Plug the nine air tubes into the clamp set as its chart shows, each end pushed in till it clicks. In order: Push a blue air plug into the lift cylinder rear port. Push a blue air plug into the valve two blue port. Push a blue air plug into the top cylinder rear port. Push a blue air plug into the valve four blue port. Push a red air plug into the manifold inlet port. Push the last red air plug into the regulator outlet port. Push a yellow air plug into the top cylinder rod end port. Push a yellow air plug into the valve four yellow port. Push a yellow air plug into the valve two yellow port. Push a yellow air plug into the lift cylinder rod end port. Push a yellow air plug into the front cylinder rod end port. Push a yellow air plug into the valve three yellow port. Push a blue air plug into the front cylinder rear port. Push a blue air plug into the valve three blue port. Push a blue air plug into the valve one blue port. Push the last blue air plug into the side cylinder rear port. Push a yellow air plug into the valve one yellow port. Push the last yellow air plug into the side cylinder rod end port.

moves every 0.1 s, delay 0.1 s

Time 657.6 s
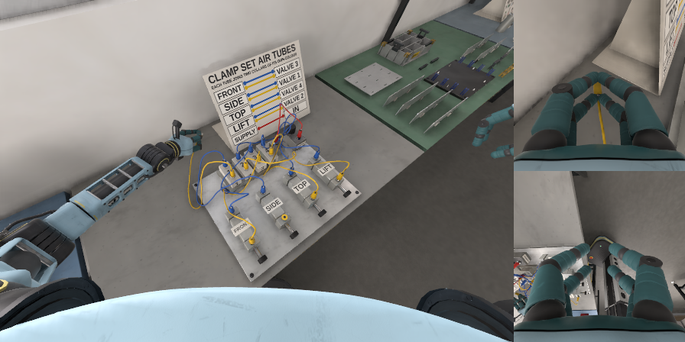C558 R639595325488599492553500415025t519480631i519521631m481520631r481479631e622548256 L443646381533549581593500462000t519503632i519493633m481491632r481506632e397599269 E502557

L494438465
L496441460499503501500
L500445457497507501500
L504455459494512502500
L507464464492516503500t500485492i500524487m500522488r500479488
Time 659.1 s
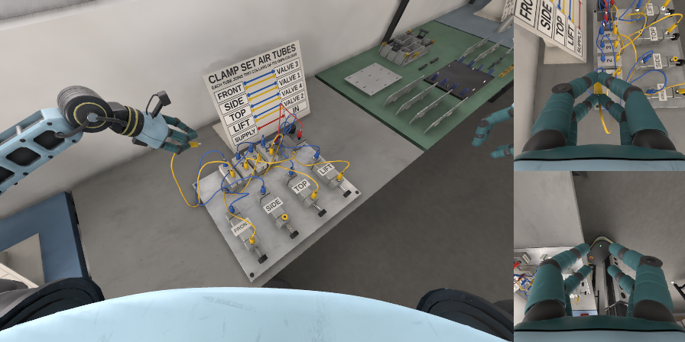C558 R639595325488599492553500415025t519480631i519521631m481520631r481479631e623548257 L455605341554578532550501414000t519504632i519493633m481492632r481505632e377571263 E502557

L533492470494525513500t500486493i500522488m500520490r500481490
L534494470495525514500t500485492i500524487m500521489r500480489
L536495471496525514500t500484492i500525486m500522488r500479488
L536497472497525515500
L537499473498525515500t500486493i500523488m500520490r500481490
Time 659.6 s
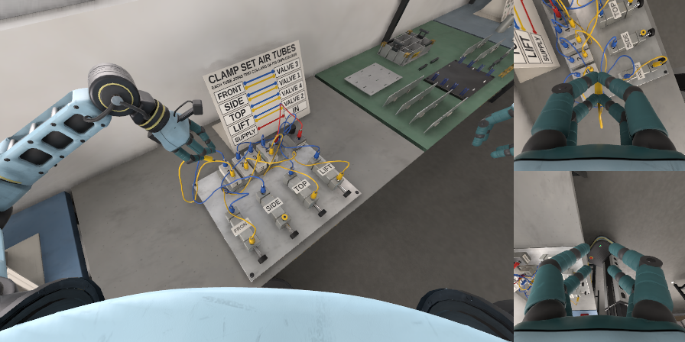C558 R639595325488599492553500415025t519480631i519521631m481520631r481479631e623548257 L470603327543590507513501401000t519503632i519493633m481493632r481505632e388577280 E502557

L538500473499525515500t500490495i500517492m500513494r500487494
L538501474500525514500t500492496i500514493m500510495r500490495
L538502474501525514500i500514494
L537504475502525514500e543490534
L537505476503525514500t500491496i500515493m500512495r500489495e542480533
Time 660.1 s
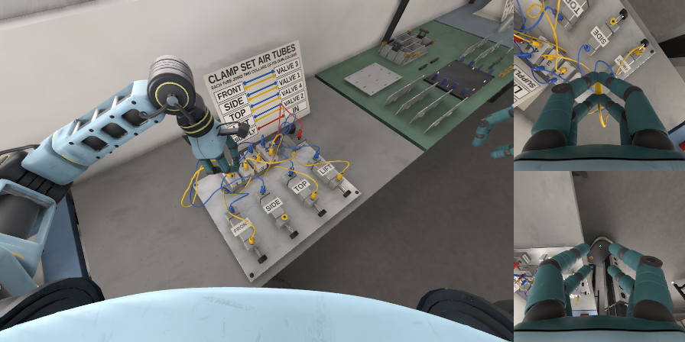C558 R639595325488599492553500415025t519480631i519521631m481520631r481479631e622548256 L484604317525597496481501402000t519504632i519493633m481493632r481505632e401578292 E502557

L536507478505525514500t500490495i500516492m500513494r500487494e542474531
L535508478506524513500t500489495i500518491m500514493r500486493e542474527
L533509479507524512500t500488494i500519490m500516492r500485492e544475523
L532510480507524512500t500490496i500515493m500512495r500488495e545474519
L530511482508525511500t500491496i500514494m500511495r500490495e547475515
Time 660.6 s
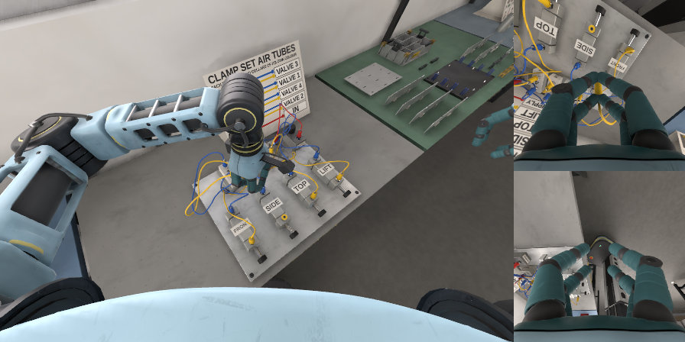C558 R639595325488599492553500415025t519480631i519521631m481520631r481479631e622548256 L500608308502600499445501417000t519504632i519493633m481493632r481505632e423567306 E502557

L529512483509525511500e546480511
L526513484510525510500i500515493m500512495r500489495e544486507
L524513485510524509500t500490495i500516492m500513494r500488494
L523514487511524508500t500489494i500517491m500514493r500486493
L521515487512524508500t500488494i500519490m500515492r500485492e538482500
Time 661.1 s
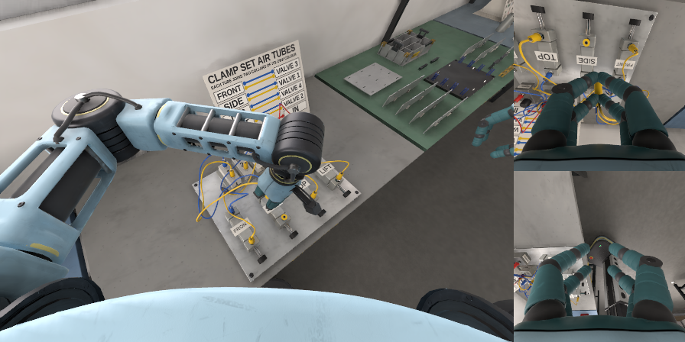C558 R639595325488599492553500415025t519480631i519521631m481520631r481479631e622548256 L510613302490599513421500439000t519503632i519493633m481493632r481505632e438561309 E502557

L521519488514523508500t500490495i500516492m500513494r500488494e542482497
L521523488516521507500t500492496i500514494m500511495r500490495
L521529490514516506500
L518533492511510504500r500489495
L512531495t500491496i500516493m500512495r500488495
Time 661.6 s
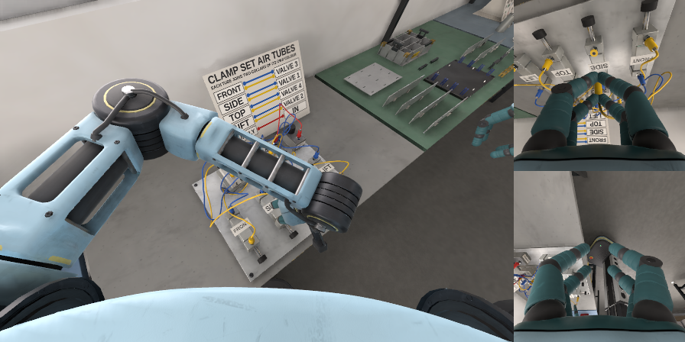C558 R638595325488599492553500415025t519480631i519521631m481520631r481479631e622548257 L520624298486592537406500465000t519503632i519492633m481493632r481505632e458557307 E502557

L506526497t500490496i500517492m500514494r500487494
L502516498t500489495i500518491m500515493r500485493
Lt500488494i500519490m500516492r500484492
Lt500487493i500521489m500517491r500483491
Li500522488m500519490r500482490
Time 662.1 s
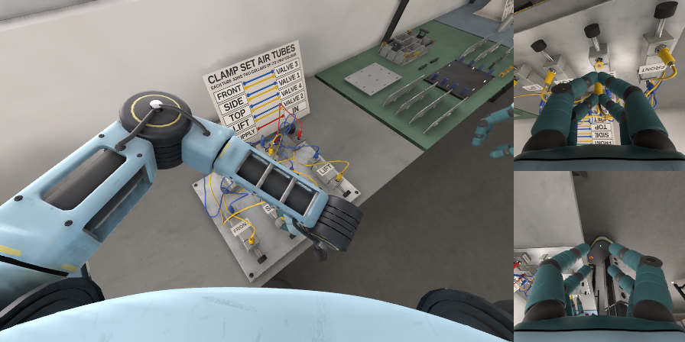C558 R638595325488599492553500415025t519480631i519521631m481520631r481479631e622548256 L522631298486591540406500467000t519503632i519493633m481493632r481505632e462560305 E502557

L499499499t500486492i500523487m500520489r500481489
Lt500485492i500524486m500521488r500479488
Li500525486
hold
L498499500
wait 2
Lt500487494i500521489m500518491r500482491
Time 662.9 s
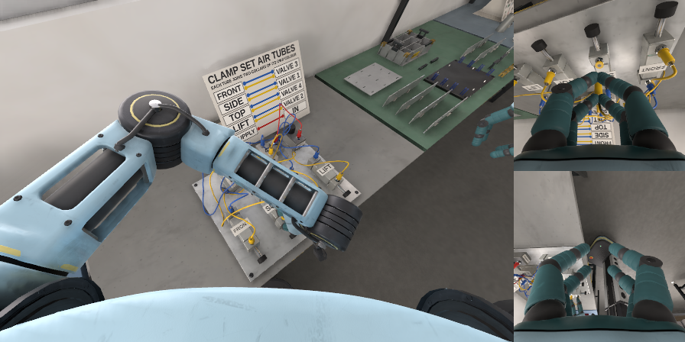C558 R638595325488599492553500415025t519480631i519521631m481520631r481479631e622548257 L521631298486591539406500467000t519503632i519493633m481493632r481505632e461560305 E502557

Lt500492496i500515493m500511494r500489494
Lt500492497i500514494m500510495r500490495
hold
hold
hold
hold
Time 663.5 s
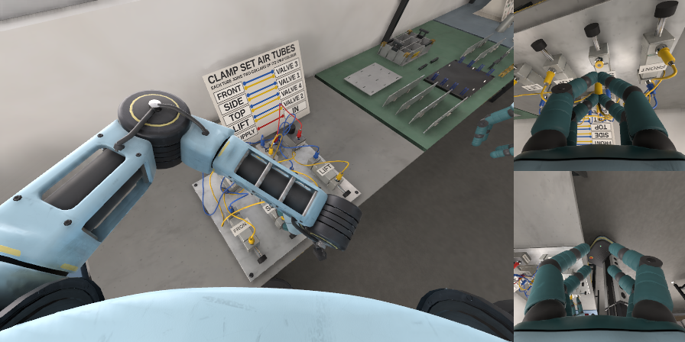C558 R638595325488599492553500415025t519480631i519521631m481520631r481479631e622548257 L521631298486591539406500467000t519503632i519492633m481493632r481505632e461560305 E502557

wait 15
Lt500491496i500516493m500512495r500488495
Lt500490495i500517492m500513494r500487494
Lt500491496i500515493m500512495r500489495
Lt500492496i500514493m500511495r500490495
hold
Lt500491496i500516493m500512495r500488495
Lt500490495i500517492m500514494r500487494
Lt500489495i500518491m500515493r500486493
Lt500488494i500520490m500516492r500485492
Lt500492496i500515494m500511495r500489495
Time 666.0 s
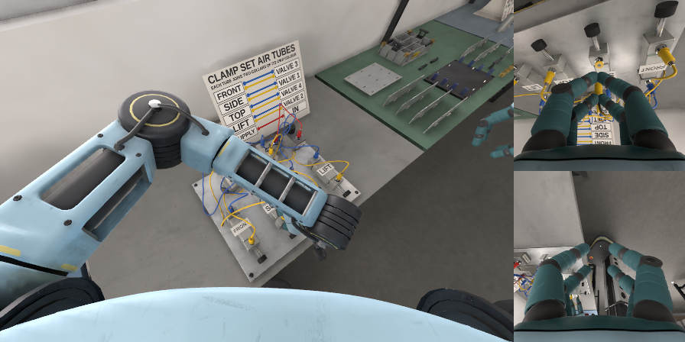C558 R638595325488599492553500415025t519480631i519521631m481520631r481479631e622548257 L521631298486591539406500467000t519503632i519492633m481493632r481505632e461560305 E502557

Li500514494r500490495
hold
Lt500491496i500516493m500512495r500489495
Li500517492m500513494r500487494
Lt500490495i500518491m500514493r500486493
Lt500489494i500519490m500516492r500485492
Lt500488494i500520490r500484492
Lt500492496i500514494m500511495r500490495
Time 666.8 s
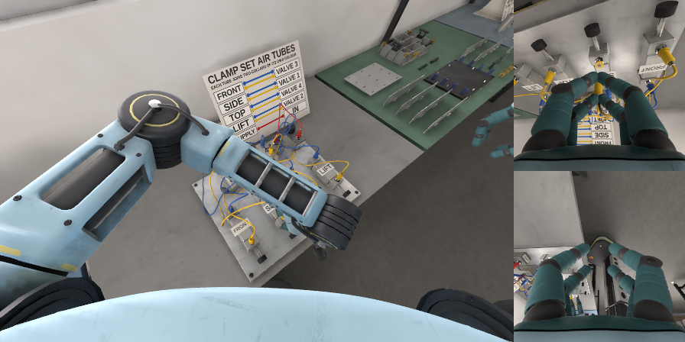C558 R638595325488599492553500415025t519480631i519521631m481520631r481479631e622548257 L521631298486591539406500467000t519503632i519492633m481493632r481505632e461560305 E502557

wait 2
Lt500491496i500515493m500512495r500488495
Li500517492m500513494r500487494
Lt500490495i500518491m500514493r500486493
Lt500489494i500519490m500516492r500485492
Lt500488494i500521490m500517492r500483491
Lt500492497i500515494m500511495r500489495
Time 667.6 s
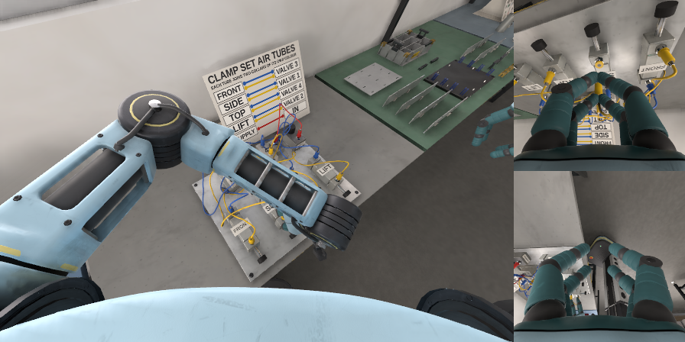C558 R638595325488599492553500415025t519480631i519521631m481520631r481479631e622548257 L521631298486591539406500467000t519503632i519492633m481493632r481505632e461560305 E502557

Li500514494r500490495
hold
Lt500491496i500515493m500512495r500489495
Lt500490495i500517492m500513494r500487494
Lt500489495i500518491m500514493r500486493
Lt500488494i500519490m500515492r500484492
Li500521489m500517491r500483491
Lt500492496i500514493m500511495r500489495
hold
L499501498499500500500
L499506496494500500500t500491496i500515493
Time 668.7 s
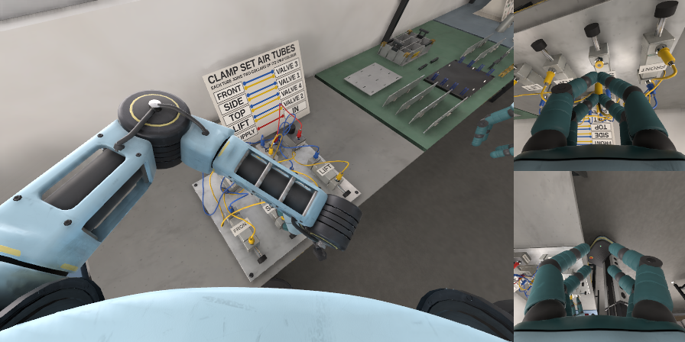C558 R638595325488599492553500415025t519480631i519521631m481520631r481479631e622548257 L521631298486591539406500467000t519503632i519492633m481493632r481505632e461560305 E502557

L500511495490500500500t500490495i500517492m500513494r500487493
L500514496491500500500i500518491m500514493r500486493
L499515497t500489494i500519490m500515492r500485492
L499513499i500519491m500515493
L499511499t500492496i500515493m500511495r500489495
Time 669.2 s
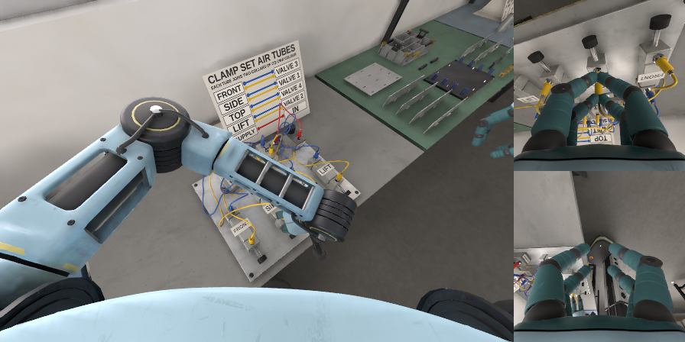C558 R638595325488599492553500415025t519480631i519521631m481520631r481479631e622548256 L522636297486594531406497467000t519503632i519492633m481493632r481505632e460563305 E502557

L499509499i500514494
L499507499
Lt500491496i500516493m500512495r500488494
Lt500492496i500515493m500511495r500489495
hold
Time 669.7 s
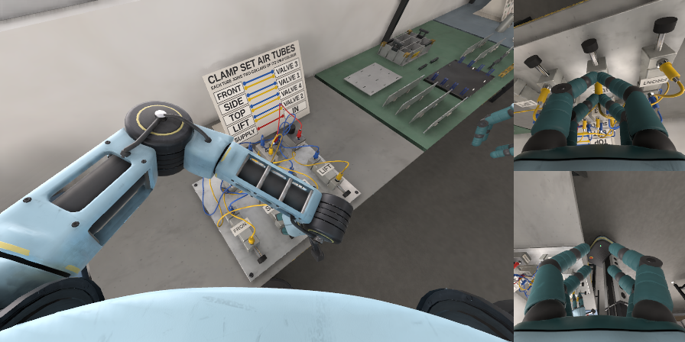C558 R638595325488599492553500415025t519480631i519521631m481520631r481479631e622548257 L522639297486594531406497467000t519503632i519492633m481493632r481505632e461564305 E502557

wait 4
L498505499
L498510499
L498515499
L499516499
L498514499
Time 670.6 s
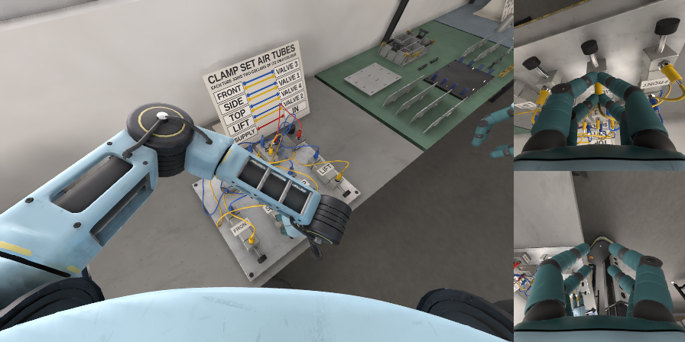C558 R638595325488599492553500415025t519480631i519521631m481520631r481479631e622548257 L522641297486594531406497467000t519503632i519492633m481493632r481505632e461565305 E502557

L498510499e498509499
L498504500
L498499500t500492497i500514494m500511496r500490496
L498498500t500497498i500509495m500506497r500495497
L498498499498500499500t500507499i500499497m500497499r500504499
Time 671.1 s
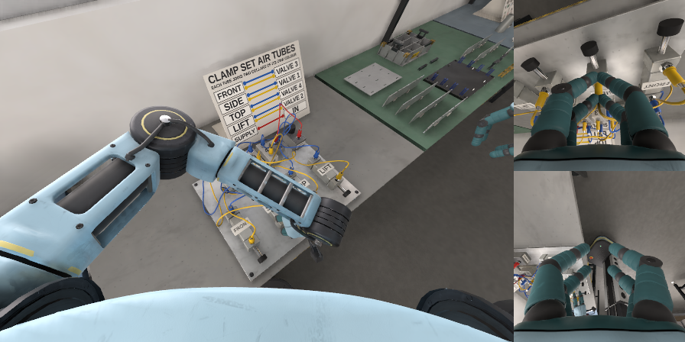C558 R639595326488599492553500415025t519480631i519521631m481520631r481479631e622548257 L522641297486594532406497467000t519503632i519492633m481493631r481505632e461566305 E502557

Lt500513499i500492498m500491499r500511499
Lt500512500i500491499m500490500r500512500
Lm500491500
Lm500496500r500504500
Lt500501500m500499500
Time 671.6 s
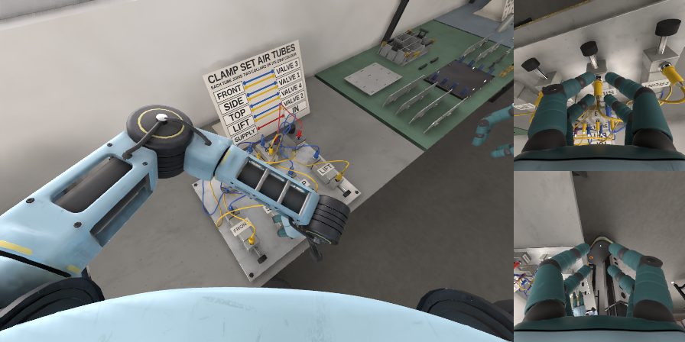C558 R638595325488599492553500415025t519480631i519521631m481520631r481479631e622548257 L522641297486594530406497467016t519516631i519484631m481483631r481517631e460566305 E502557

hold
hold
L499486497t500502500i500498500m500498500r500502500
L499471495500499500500
L492451495499495500500
L483440498499489500500t500503500i500497500m500498500r500503500
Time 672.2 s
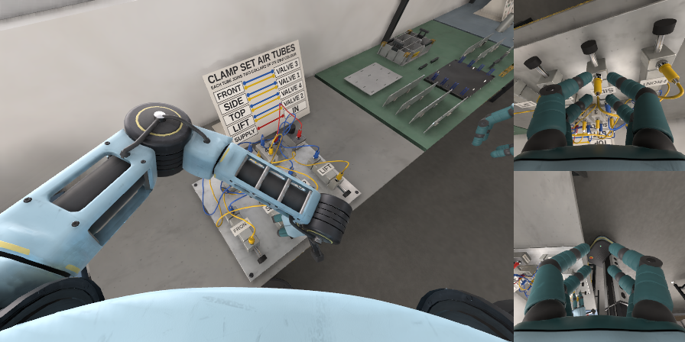C558 R638595325488599492553500415025t519480631i519521631m481520631r481479631e622548256 L522636296486594530406497466020t519518631i519482631m481481631r481518631e459562306 E502557

L473442503498481499500m500498500
L467451507497474498500e471472508
L463462510497469498500e466478507
L460470512496467498500e463474504
L456476513496466498500e457477502
